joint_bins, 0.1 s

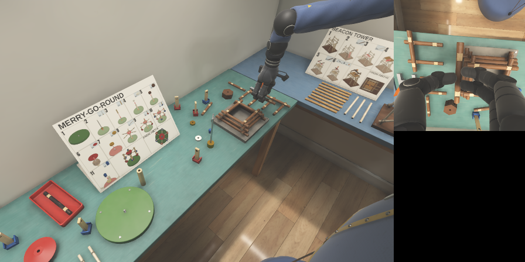R joints 116 42 -119 107 -74 14 48, 745 -274 122, 0 0 -100, -25 97 0, 6, tips 0 -17 160, 15 12 161, -15 12 161. Torso joints 568. Base. Camera 206 468 783, 57 -39 -72, -55 -84 1

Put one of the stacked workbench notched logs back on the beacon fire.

127 120 130 127 129 128 137 0 128 128 128 128 128 128 128 128 128 127 128 128 128
